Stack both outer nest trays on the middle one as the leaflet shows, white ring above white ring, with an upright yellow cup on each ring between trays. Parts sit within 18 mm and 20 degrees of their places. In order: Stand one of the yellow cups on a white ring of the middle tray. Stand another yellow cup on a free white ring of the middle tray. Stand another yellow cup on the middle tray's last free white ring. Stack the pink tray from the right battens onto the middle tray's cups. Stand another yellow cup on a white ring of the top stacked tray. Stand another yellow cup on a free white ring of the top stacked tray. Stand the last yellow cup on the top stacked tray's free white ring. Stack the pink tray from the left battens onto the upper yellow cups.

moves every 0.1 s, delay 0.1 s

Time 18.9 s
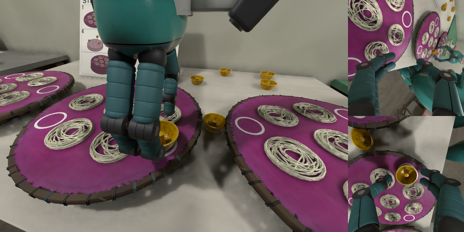C539 R495522277500600500474500403061t500460645i512539646m488538647e567470296 L389510300571571500571429499045t500531646i512470647m488470647e362442232 E500538

R543488536
R547495539
R548500539
R548502540
R548504540
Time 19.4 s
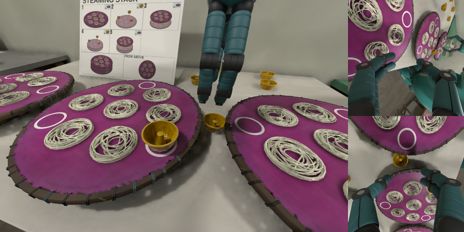C539 R517517295500600500474500403063t500459645i512539646m488539647e592464290 L389510300571571500571429499045t500531646i512470647m488470647e362442232 E500538

R548505539
R548506540
R548507540
R548508539
R548508539
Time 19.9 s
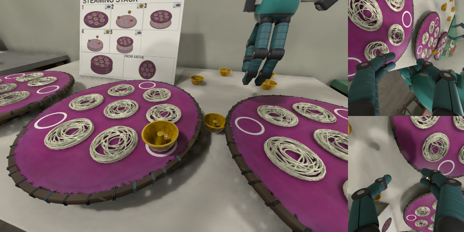C539 R543519317500600499474499403063t500459645i512539646m488539647e608463280 L389510300571571500571429499045t500531646i512470647m488470647e362442232 E500538

R548509539e508497493
R547510539
R546511538
R542512534
R532510526
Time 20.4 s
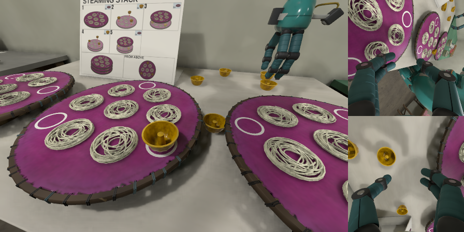C539 R572526341499600499474499404063t500459645i512539646m488539647e611464278 L389511300571571500571429499045t500531646i512470647m488470647e362442232 E500538

R520508517
R510505508
hold
hold
R499500500500499500500
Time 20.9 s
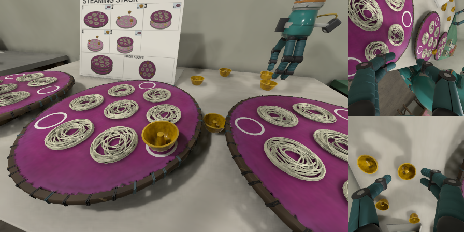C539 R580528347499600500474500403063t500459645i512539646m488539647e610465279 L389511300571571500571429499045t500531646i512470647m488470647e362442232 E500538

hold
R499500500500500500500
R499501500
R500508500
R500516501
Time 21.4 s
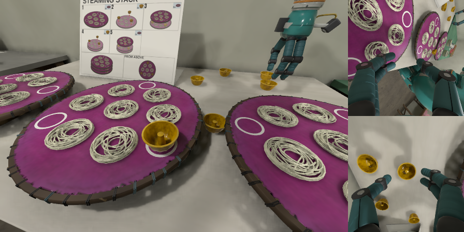C539 R579529347499600500474500403063t500459645i512539646m488539647e609465279 L389511300571571500571429499045t500531646i512470647m488470647e362442232 E500538

R499521501
R500520500t500504500i500496500m500496500
R501514499t500512500i500488500m500488500
R500507500t500512500i500488500
Rt500503500i500498500m500498500
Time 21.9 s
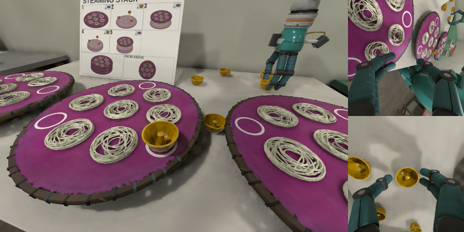C539 R579538347499600500474499403054t500464645i512535646m488535647e608469279 L389511300571571500571429499045t500531646i512470647m488470647e362442232 E500538

Rt500502500i500498500m500497500
Rt500502500
Rt500505499i500496499m500496499
R500498500
R500489500i500497500m500496499
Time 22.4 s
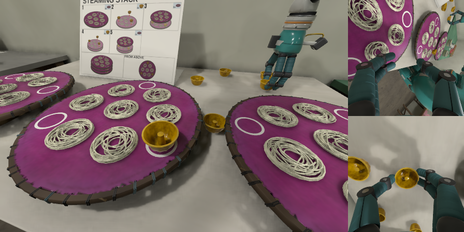C539 R579538348499600500474500403041t500471645i512529646m488529647e608470279 L389511300571571500571429499045t500531646i512470647m488470647e362442232 E500538

R496478499
R478472496
R458472493
R444477491
R439484489
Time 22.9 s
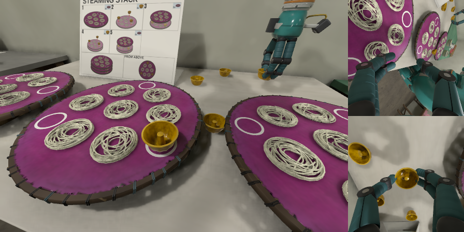C539 R567526345500600500474500403040t500471645i512528647m488528646e605464282 L389511300571571500571429499045t500531646i512470647m488470647e362442232 E500538

R437489488
R438491488
R437492488
R437493488
R436495488
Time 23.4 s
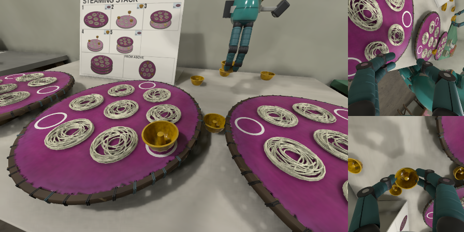C539 R536520339500600500474500403040t500471645i512528647m488528646e592464290 L389511300571571500571429499045t500531646i512470647m488470647e362442232 E500538

R435497488
R436498488
R437499488
R438501488
R442504489
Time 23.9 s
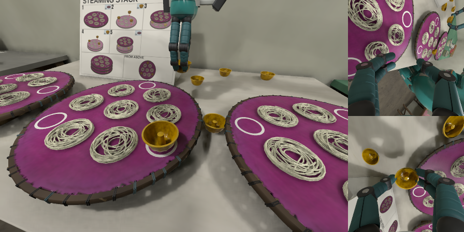C539 R501519332500600499474499403040t500471645i512528647m488528646e567465297 L389511300570571500571430499045t500531646i512470647m488470647e362442232 E500538

R456506492
R470506494
R486503497
R496501499
hold
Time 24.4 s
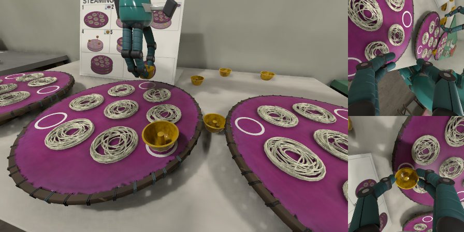C539 R480521328500600499474499403040t500471645i512528647m488528646e548465296 L389511300571571500571429499045t500531646i512470647m488470647e362442232 E500538

hold
R500505501
R500509501
R500512501
R500512501m500498500
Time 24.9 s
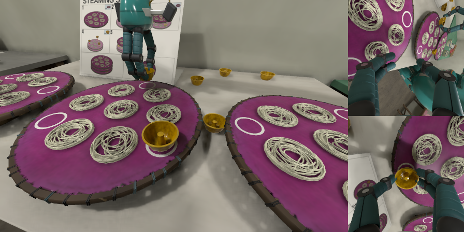C539 R480523328500600499474499403040t500471645i512528647m488528646e548466296 L389511300571571500571429499045t500531646i512470647m488470647e362442232 E500538

R500509500t500501500i500499500m500499500
R500505500t500499500i500501500m500501500
R500502500t500498500i500502500m500502500
Rt500496500i500504500m500504500
Rt500495500i500506500m500505500
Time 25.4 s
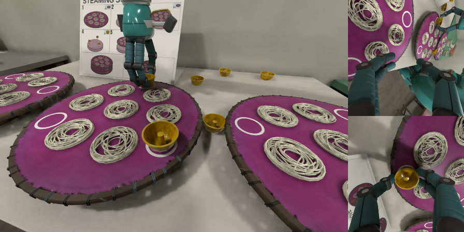C539 R480527329500600500474500403043t500470645i512529647m488530647e547469296 L389511300571571500571429499045t500531646i512470647m488470647e362442232 E500538

Rt500494500i500507500m500506500
R500500500t500495500
hold
R500498500t500496500i500504500m500504500
R500488500500499500500t500496500
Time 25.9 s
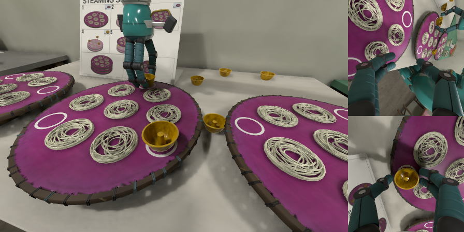C539 R480527328500600500474500403056t500463645i512536647m488536647e547469296 L389511300571571500571429499045t500531646i512470647m488470647e362442232 E500538

R503478501500498500500i500503500m500503500
R518476507500495500500
R535482513500492500500
R545493519500490500500
R548506523500489500500
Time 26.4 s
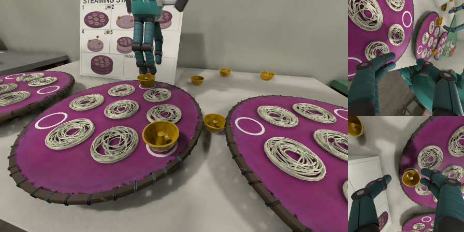C539 R490517332500600500484500401063t500459645i512539647m488539647e559463297 L389511300571571500571429499045t500531646i512470647m488470647e362442232 E500538

R546513526500489500500
R544515529500490500500
R540516533500490500500
R535517535500490500500
R526513531501493499500
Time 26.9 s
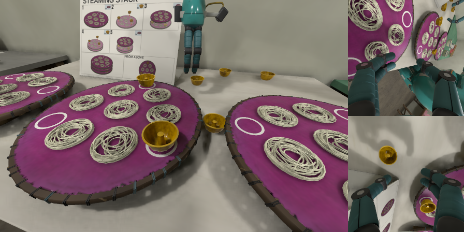C539 R514525349499600500504500400063t500459645i512539647m488539647e568466296 L389511300571571500571429499045t500531646i512470647m488470647e362442232 E500538

R516509523501496499500
R507504513
hold
hold
hold
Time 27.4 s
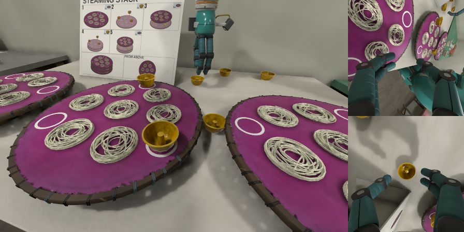C539 R520528357500600500509500400063t500459645i512539647m488539647e564467297 L389511300571571500571429499045t500531646i512470647m488470647e362442232 E500538

R500509500
R500517501
R500522500500499500500
R501520500t500504500i500496500m500496500
R500514500t500512500i500488500m500488500
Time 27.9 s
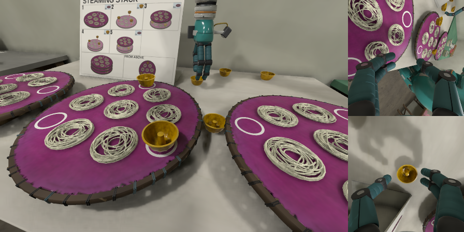C539 R520534357500600500509500400063t500459645i512539647m488539647e563470296 L389511300571571500571429499045t500531646i512470647m488470647e362442232 E500538

R500507500t500512500i500488500m500488500
R500503500t500503500i500498500m500498500
Rt500502500i500498500m500498500
Rt500502500i500498500m500498500
Rt500505499i500496499m500496499
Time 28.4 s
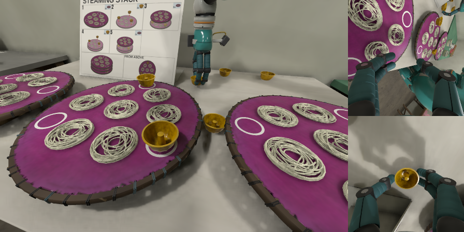C539 R520538357500600500510500400045t500469645i512530647m488531647e563472296 L389511300571571500571429499045t500531646i512470647m488470647e362442232 E500538

R500498500t500502500i500497500m500497500
R500488499t500503500
R497477495i500498500
R487469480t500504499i500497499m500496499
R475467466t500504499
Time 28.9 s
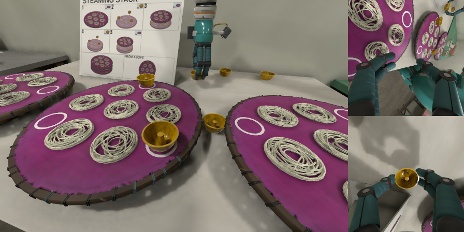C539 R517530353500600501510501400040t500471646i512527647m488529647e567468296 L389511300571571500571429499045t500531646i512470647m488470647e362442232 E500538

R465470458
R457477456499501501500
R452483456
R450488457
R448492458
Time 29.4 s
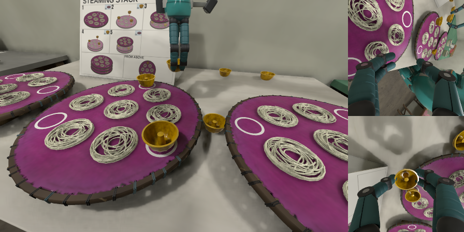C539 R497518332499600501509501400038t500472645i512526646m488528646e566464297 L389511300571571500571429499045t500531646i512470647m488470647e362442232 E500538

R447494459
R447497459
R446499459
R447502461
R447504461
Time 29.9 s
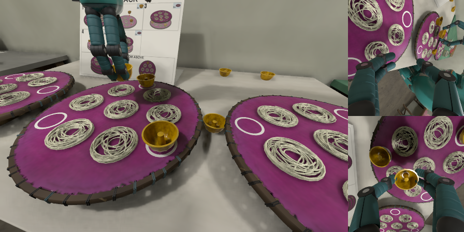C539 R466517307500600500509500400038t500472645i512526646m488528646e540463295 L389511300571571500571429499045t500531646i512470647m488470647e362442232 E500538

R448507462
R451508465
R463508473
R475508481
R488505491
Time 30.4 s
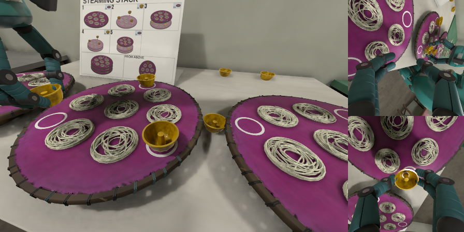C539 R443521291500600500509500400038t500472645i512526646m488528646e518464287 L389511300571571500571429499045t500531646i512470647m488470647e362442232 E500538

hold
R500500500
hold
R501501500
R501505500
R501510499
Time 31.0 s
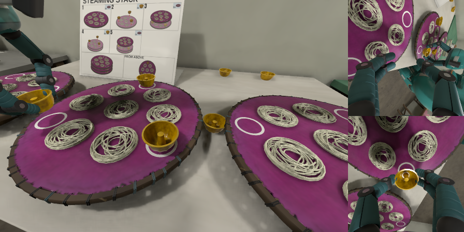C539 R442522290500600500509500400038t500472645i512526646m488528646e518465286 L389511300571571500571429499045t500531646i512470647m488470647e362442232 E500538

R501513499
R501513500t500502500i500499500m500498500
R501509500t500501500m500499500
R500505500t500499500i500501500m500501500
R500502500t500498500i500502500m500502500
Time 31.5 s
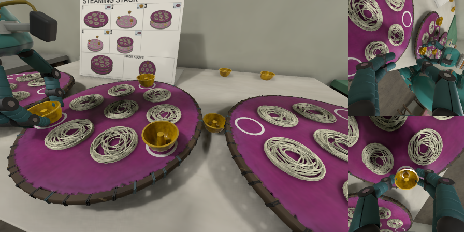C539 R443528289500600500509500400039t500471645i512527646m488528647e518468286 L389511300571571500571429499045t500531646i512470647m488470647e362442232 E500538

Rt500496500i500504500m500504500
Rt500495500i500505500m500505500
Rt500493500i500508500m500506500
Rm500505500
hold
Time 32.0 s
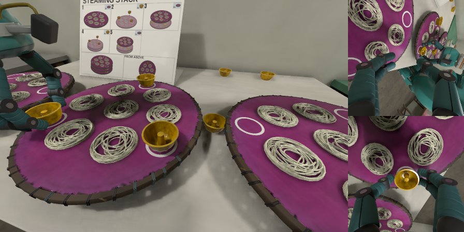C539 R443528289500600500509500400053t500464645i512534646m488535647e518468286 L389511300571571500571429499045t500531646i512470647m488470647e362442232 E500538

R500498500
R500490500
R500480500
R500475500
R500477500
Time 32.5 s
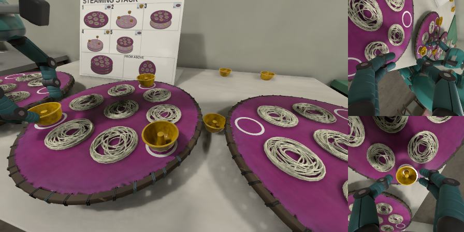C539 R443520290499600500509500400056t500463645i512536646m488536647e518464287 L389511300571571500571429499045t500531646i512470647m488470647e362442232 E500538

R500486500
hold
hold
hold
B498499496
B492496485
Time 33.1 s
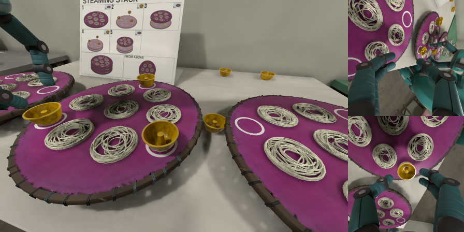C539 R443517290500600500509500400056t500463645i512536646m488536647e518462287 L389511300571571500571429499045t500531646i512470647m488470647e362442232 E500538

R500499499 B483492470
B474488455
B468486444
B463484436
B461483431
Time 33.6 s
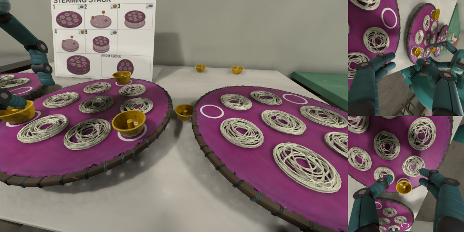C539 R443517289500600500509500400056t500463645i512536646m488536647e521462284 L389510300571571500571429499045t500531646i512470647m488469647e364442233 E500538

B461483432
R500500500 B464484436
B469486444
B475489456
B483493470
